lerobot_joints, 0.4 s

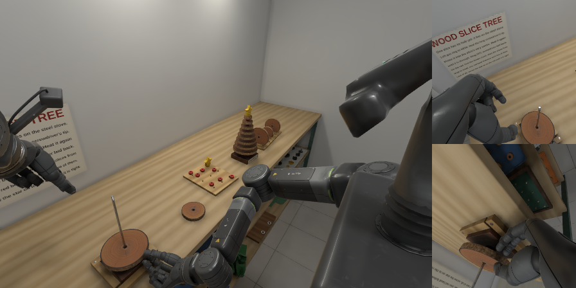R joints 68 9 -102 105 2 -81 -85, 485 81 61, 96 26 10, 9 4 -100, 18, tips 14 30 124, 24 62 125, 6 63 126, -10 43 57, -22 41 51. L joints 83 38 -34 90 72 -96 42, 551 195 364, -4 -40 -91, -100 10 0, 26, tips 15 -18 124, 15 -76 126, 6 -44 74, -10 -40 66, -21 -39 59. Torso joints 266. Base. Camera 91 305 646, 53 -71 -46, -80 -60 2
{"right_j1.pos": 68.2, "right_j2.pos": 9.2, "right_j3.pos": -102.5, "right_j4.pos": 104.9, "right_j5.pos": 1.9, "right_j6.pos": -81.4, "right_j7.pos": -84.7, "right_grip.pos": 19, "right_thumb_x.pos": 14.2, "right_thumb_y.pos": 30.0, "right_thumb_z.pos": 124.4, "right_index_x.pos": 23.7, "right_index_y.pos": 62.3, "right_index_z.pos": 125.4, "right_middle_x.pos": 6.1, "right_middle_y.pos": 63.1, "right_middle_z.pos": 125.9, "right_ring_x.pos": -9.8, "right_ring_y.pos": 42.5, "right_ring_z.pos": 56.6, "right_little_x.pos": -21.9, "right_little_y.pos": 41.4, "right_little_z.pos": 50.8, "left_j1.pos": 83.2, "left_j2.pos": 38.1, "left_j3.pos": -34.0, "left_j4.pos": 90.0, "left_j5.pos": 72.1, "left_j6.pos": -96.1, "left_j7.pos": 41.7, "left_grip.pos": 27, "left_thumb_x.pos": 15.2, "left_thumb_y.pos": -18.4, "left_thumb_z.pos": 124.2, "left_index_x.pos": 14.8, "left_index_y.pos": -75.6, "left_index_z.pos": 125.8, "left_middle_x.pos": 6.5, "left_middle_y.pos": -43.9, "left_middle_z.pos": 73.9, "left_ring_x.pos": -9.6, "left_ring_y.pos": -40.1, "left_ring_z.pos": 65.7, "left_little_x.pos": -21.5, "left_little_y.pos": -39.0, "left_little_z.pos": 59.1, "t1.pos": 266.4, "forward.pos": 0.0, "left.pos": 0.0, "turn_left.pos": 0.0}

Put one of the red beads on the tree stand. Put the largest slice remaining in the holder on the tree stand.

{"right_j1.pos": 70.4, "right_j2.pos": 10.1, "right_j3.pos": -99.5, "right_j4.pos": 112.8, "right_j5.pos": 5.3, "right_j6.pos": -87.9, "right_j7.pos": -85.8, "right_grip.pos": 19, "right_thumb_x.pos": 15.2, "right_thumb_y.pos": 30.0, "right_thumb_z.pos": 124.4, "right_index_x.pos": 23.7, "right_index_y.pos": 63.3, "right_index_z.pos": 125.4, "right_middle_x.pos": 6.1, "right_middle_y.pos": 63.5, "right_middle_z.pos": 125.9, "right_ring_x.pos": -9.7, "right_ring_y.pos": 40.9, "right_ring_z.pos": 61.6, "right_little_x.pos": -21.8, "right_little_y.pos": 39.1, "right_little_z.pos": 55.7, "left_j1.pos": 83.2, "left_j2.pos": 38.1, "left_j3.pos": -34.1, "left_j4.pos": 89.9, "left_j5.pos": 72.1, "left_j6.pos": -96.1, "left_j7.pos": 41.7, "left_grip.pos": 27, "left_thumb_x.pos": 14.4, "left_thumb_y.pos": -18.8, "left_thumb_z.pos": 124.2, "left_index_x.pos": 14.8, "left_index_y.pos": -75.5, "left_index_z.pos": 125.7, "left_middle_x.pos": 6.4, "left_middle_y.pos": -44.1, "left_middle_z.pos": 73.3, "left_ring_x.pos": -9.6, "left_ring_y.pos": -40.2, "left_ring_z.pos": 65.9, "left_little_x.pos": -21.3, "left_little_y.pos": -39.0, "left_little_z.pos": 59.1, "t1.pos": 266.4, "forward.pos": 0.0, "left.pos": 0.0, "turn_left.pos": 0.0}
